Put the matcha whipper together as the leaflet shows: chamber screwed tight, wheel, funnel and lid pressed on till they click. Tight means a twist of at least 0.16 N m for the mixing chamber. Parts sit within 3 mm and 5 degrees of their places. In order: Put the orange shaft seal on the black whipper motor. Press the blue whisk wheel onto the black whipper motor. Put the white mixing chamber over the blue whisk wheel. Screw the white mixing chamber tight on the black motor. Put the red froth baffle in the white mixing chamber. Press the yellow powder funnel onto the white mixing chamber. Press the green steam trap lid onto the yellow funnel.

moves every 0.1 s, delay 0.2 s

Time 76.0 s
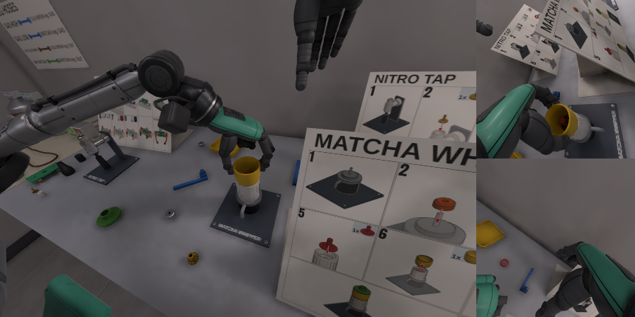C539 R529516327500600501537500593096t515488623i521606624m504606625r487607622l472604602e583509263 L502559314500600501401500486051t515489624i524422625m507423625r490458556l478459551e397529295 E522527

hold
hold
L500504500t501479497i499510499m500510498
L500502500t500493500i500503500m500503500
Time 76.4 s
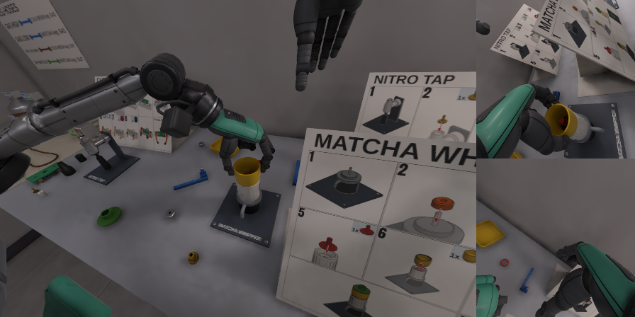C539 R529516327500600501537499593096t515488623i521606624m504606625r487607622l472604602e583509263 L502559314500600502401500485051t515489624i524423625m506423625r490457556l478458551e397529295 E522527

L500501500t500501500i500499500m500499500
Lt500501500i500499500
L500502500t500501500i500498500m500498500
L500501500t500502500i500498500m500498500
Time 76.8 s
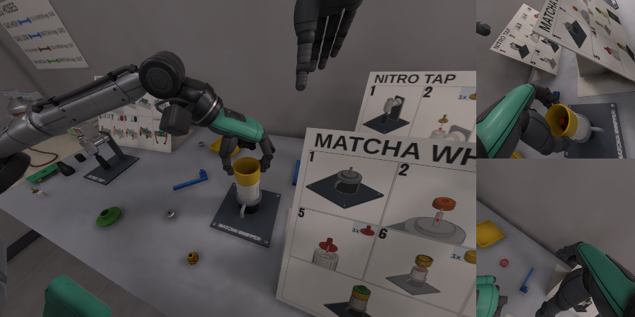C539 R529516327500600500537500593096t515488623i521606624m504606625r487607622l472604602e583509263 L502559313500600501401500486055t515491624i524421625m506422625r490457556l478458551e397529295 E522527

Lt500505500i500493500m500493500r500501502l500501501
Lt500509500i500488500m500488500l500502504
Lt500506500m500489500r500501505l500501503
Lr500501503l501501506
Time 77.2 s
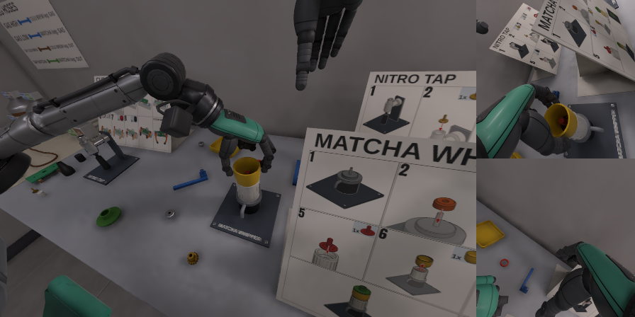C539 R529516327500600500537500593096t515488623i521606624m504606625r487607622l472604602e583509263 L502560313500600501401500486067t515496624i524414625m506415625r490458557l478459552e397529295 E522527

Lr500501506l501501504
Ll501501504
Lr500501505
Lr500500502l500500502
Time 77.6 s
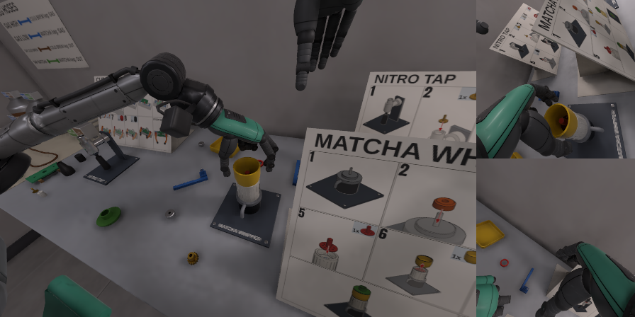C539 R529516327500600500537500593096t515488623i521606624m504606625r487607622l472604602e583509263 L502560313500600501401500486076t515499624i524408625m506408625r490460563l478461558e397529295 E522527

Lr500500502
hold
L500498500l501500500
L500487500e500493500
L497476499500499500500t500497500i500503500m500503500
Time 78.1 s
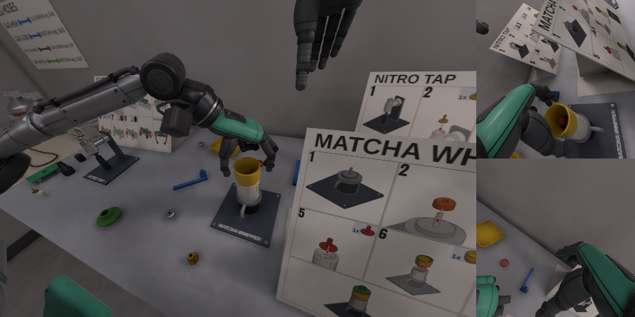C539 R529516327500600500537500593096t515488623i521606624m504606625r487607622l472604602e583509263 L502559313500600501401500486076t515499624i524408625m506408625r490460566l478461560e397529295 E522527

L483471498500497500500t500491500i500509500m500509500
L466476497500494500500t500488500i500512500m500512500
L452488496500493500500t500493500i500506500m500507500
L446501495499492500500t500493500i499503500r500500499l500500499
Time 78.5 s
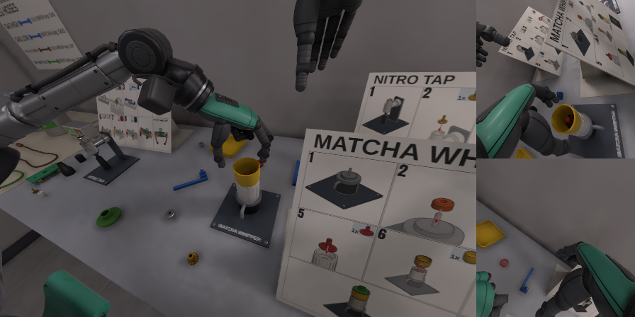C539 R529517327500600500538500593096t515488623i521606624m504606625r487607622l472604602e582509263 L495550313500600501402500481061t515492624i524416625m506416625r490460566l479461560e393527291 E522527

L444510495499492500500t500499500i500502500m500501500r500500499l500501500
L444512496499492501500t500496500i500503500m500503500r500501500l500500501
L445513496500493501500t501493500i500505500m500505500r500500499l500500499e477515441
L445512495500493501500t500499500i500501500m500501500r500500501l500499500e484517442
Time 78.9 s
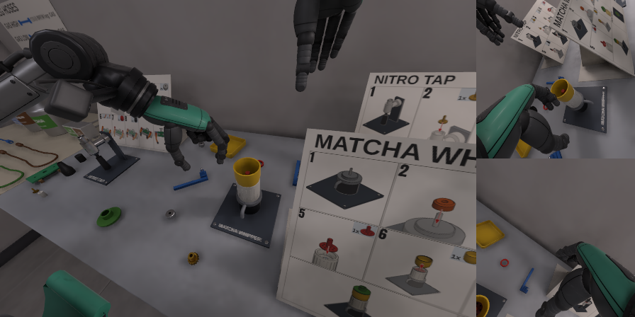C539 R529517327500600500537500593096t515488623i521606624m504606625r487607622l472604602e583509263 L474552312500600501404501470052t515487624i524420625m506420625r490460566l479461560e380532269 E522527

L444512495499493501500t500494500i500504500m500503500r500499500l500500499
L444512495499492501500t500502500i500499500m500499500r500500501l500500501
L444513496499492501500
L445512495500492500500t500503500e504512452
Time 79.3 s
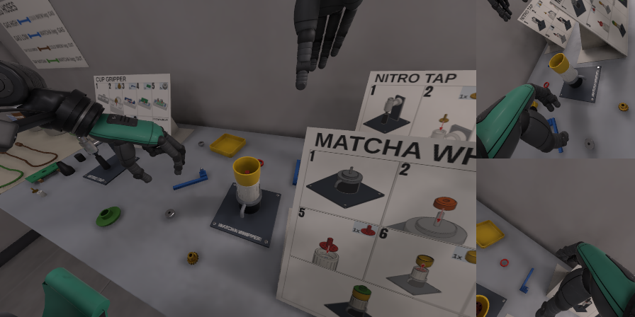C539 R529516327500600500537500593096t515488623i521606624m504606625r487607622l472604602e583509263 L451556310500600501408500461044t515482624i524424625m506423625r490460566l478461559e375538245 E522527

L445512495500493500500e506514456
L445512495500492501500e508512463
L445513496499492501500e508508468
L446513496499492501500e508505473
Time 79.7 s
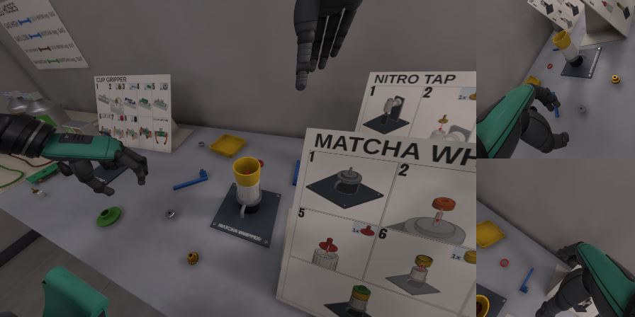C539 R529517327500600500537500593096t515488623i521606624m504606625r487607622l472604602e583509263 L429562309501600501413501451048t515485624i524422625m506422625r490460566l478461560e377544227 E522527

L447517495499493501500e508505477
L451521496500493501500e508505481
L464527497500494501500e507505485
L478529498500495501500e506505489
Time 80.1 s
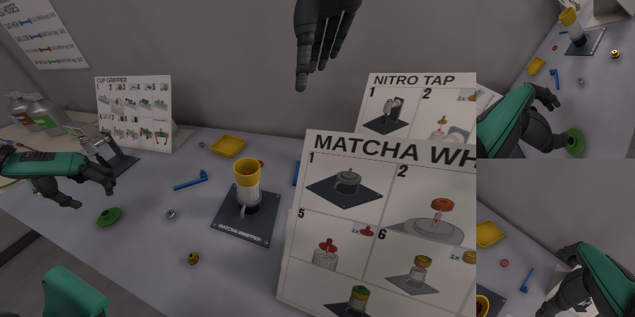C539 R529517327500600500537500593096t515488623i521606624m504606625r487607622l472604602e583509263 L408569307500600500419500442048t515485624i524422625m506422625r490460566l478461560e380547217 E522527

L491519499
L497508499
hold
hold
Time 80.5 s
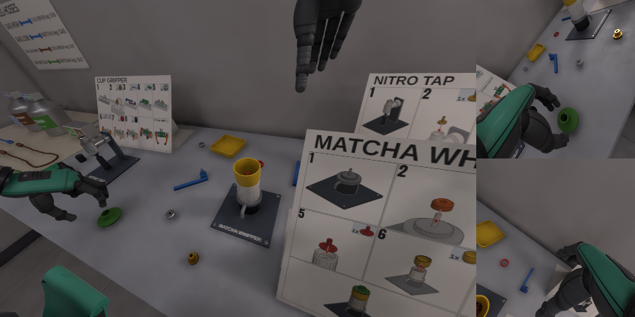C539 R529517327500600500537500593096t515488623i521606624m504606625r487607622l472604602e583510263 L402577307500600500421500438048t515485624i524422625m506422625r490460566l478461560e382548213 E522527

L503508505t500495500i500505500m500505500
L506516509
L507521510
L506521508t500495500r500500499l501500499
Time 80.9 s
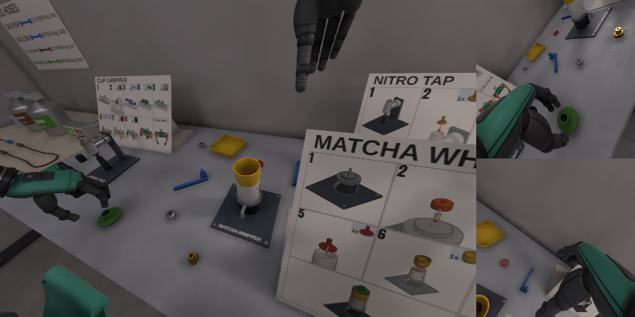C539 R529517327500600501538500593096t515488623i521606624m504606625r487607622l472604602e583510263 L403580309500600500421500438041t515481624i524425625m506425625r490460566l478461560e381548215 E522527

L503519505t500499500i500502500m500501500r500499500l501500500
L501515501t500496500i500505500m500504500r500499500
L500509500t500497500r500500501
Lt500499500i500501500m501500500
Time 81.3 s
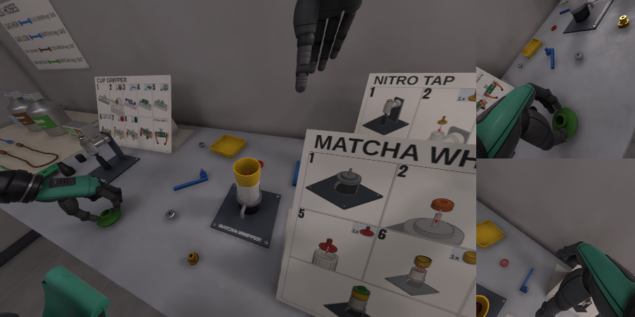C539 R529517327500600500538500593096t515488623i521606624m504606625r487607622l472604602e583510263 L404588311500600500421500438035t515478625i524428625m506428625r490459566l479461560e381548215 E522527

Lt500490498i500504499m500503499r500500498l500500499
Lt501482496i499508498m500507498r500500497l500500497
Lt502477494i499510498m499510497
Li499508498r500500497l501500497
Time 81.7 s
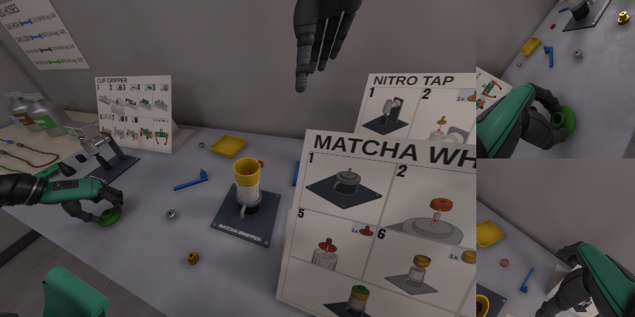C539 R529517327500600500537500593096t515488623i521606624m504606625r487607622l472604602e583510263 L404589311500600500421500438023t515471623i524434625m506432624r490460565l479461559e381548215 E522527

Lt502484495i499510498m500506499r500500497l501499497
Lt502484495i499511497r500500497
Lm500506498r500500497l500500498
Lt502483494i498511497m500507497r500500497l500500498
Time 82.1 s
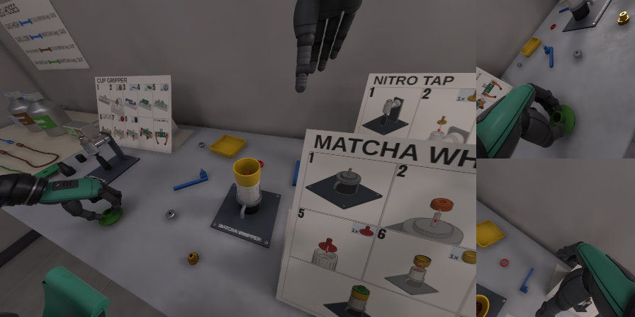C539 R529517327500600500538500593096t515488623i521606624m504606625r487607622l472604602e583510263 L404589311500600500421500438018t515469623i524434625m506436624r490460561l479460555e381548215 E522527

hold
Lt502482494m500506498r500499497l500499498
hold
hold
L501488500e500503502
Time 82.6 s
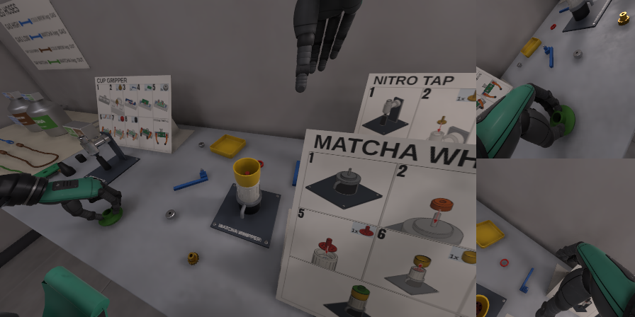C539 R529517327500600500538500593096t515488623i521606624m504606625r487607622l472604602e583510263 L404589311500600500421500438018t515469623i524435625m506436624r490459558l479460552e381548215 E522527

L504475500500501500500r499499499l500499499
L515465501500504500500
L528462501499506500500
L541466501499508500500r500498499
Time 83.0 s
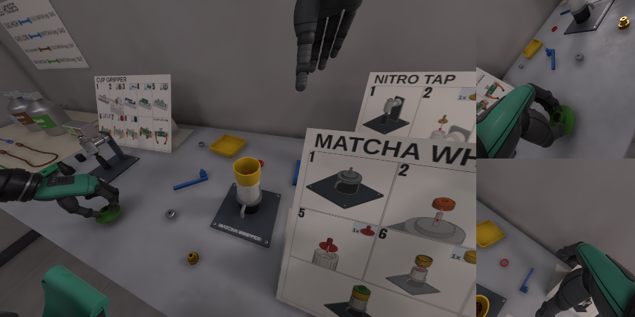C539 R529516327500600500537500593096t515488623i521606624m504606625r487607622l472604602e583509263 L405582311500600501421500439018t515468623i523435625m506436624r490459557l478459551e380548217 E522527

L548472501500508500500e492494522
L551477502500508499500e492496526
L552478502500507499500e492495530
L552479502500507499500e493491535
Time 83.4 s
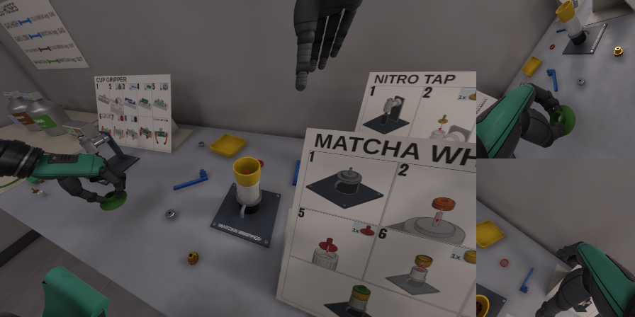C539 R529517327500600500537500593096t515488623i521606624m504606625r487607622l472604602e583509263 L422570311499600500415499448018t515468623i523435625m506436624r490457556l478458551e377545226 E522527

L552479502500507500500e494490540
L552480502500508500500e497490547
L553479502500508499500
L552479502500508499500
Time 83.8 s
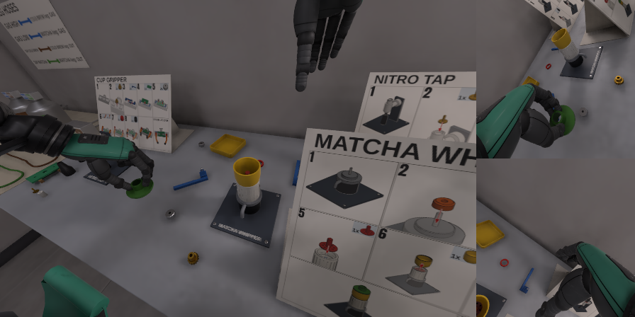C539 R529516327500600500538500593096t515488623i521606624m504606625r487607622l472604602e583509263 L443561312499600500410499457018t515468623i523435625m506436624r490457556l478458551e375541243 E522527

L552480501500507499500
L552480502500507499500
L552479502500508499500
L552479502500508499500
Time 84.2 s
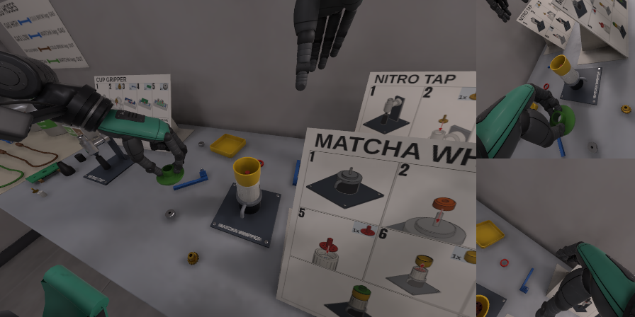C539 R529516327500600501537500593096t515488623i521606624m504606625r487607622l472604602e583509263 L465553312499600500406499467018t515468623i523435625m506436624r490457556l478458551e378534265 E522527

L553480501501507499500
L553483501501507499500
L552488501500507499500e535482542
L540503502500506500500
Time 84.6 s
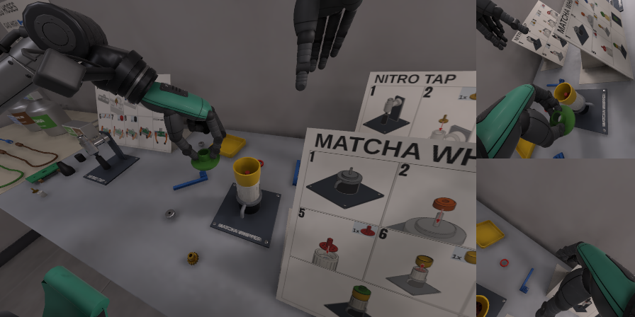C539 R529516327500600500537500593096t515488623i521606624m504606625r487607622l472604602e583509263 L486544313500600500403500477018t515468623i523435625m506436624r490457556l478458551e390527287 E522527

L526516501501505500500
L511517500
L503507500500501499500
hold
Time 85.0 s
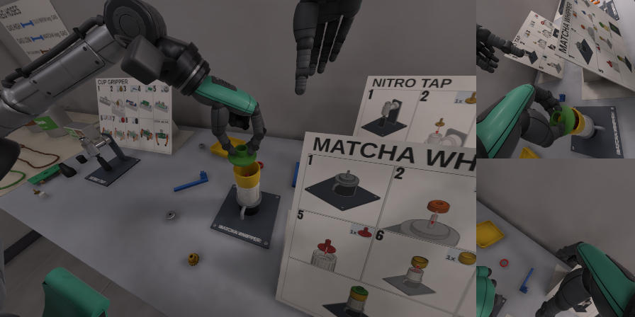C539 R529518327500600500538500593096t515488623i521606624m504606625r487607622l472604602e583510263 L501548314499600500401499486018t515468623i523435625m506436624r490457556l478458551e398526296 E522527

hold
L499501500502500497500
L498503500503500496500
L498506499502500497500
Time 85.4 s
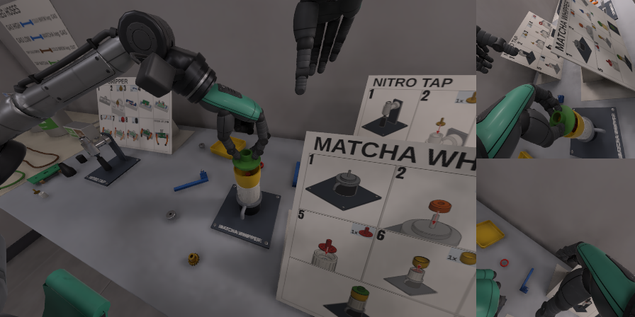C539 R529518327500600500538500593096t515488623i521606624m504606625r487607622l472604602e583510263 L501549314500600500401500486018t515468623i523435625m506436624r490457556l478458551e398526295 E522527

L499506499
L500506500
L500506500
L500506500
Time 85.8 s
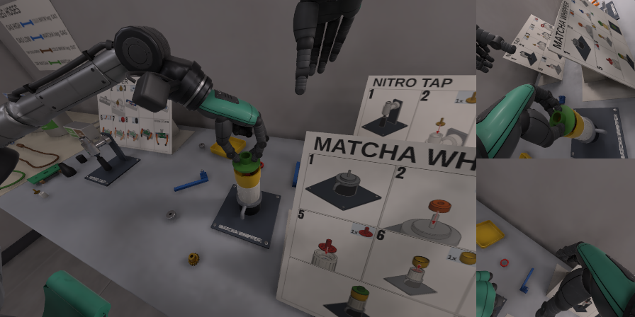C539 R529518327500600500538500593096t515488623i521606624m504606625r487607622l472604602e583510263 L501551314504600502401504486018t515468623i523435625m506436624r490457556l478458551e396528294 E522527

L500506500
L500508500
L500511500
L500509499
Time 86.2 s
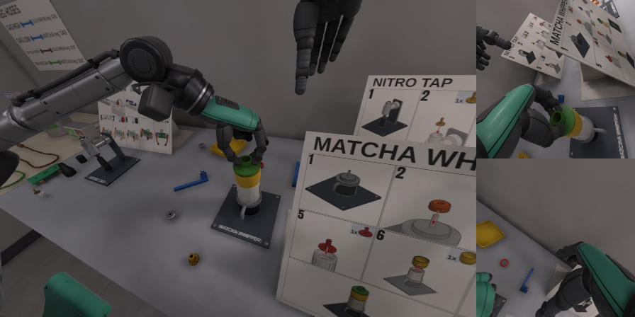C539 R529518327500600500538500593096t515488623i521606624m504606625r487607622l472604602e583510263 L501554314504600502401504486018t515468623i523435625m506436624r490457556l478458551e395528293 E522527

L500509499t503483495i499512497
Lt502483495i499511497m500508497
hold
L500508500t501487496i498508498m500506498
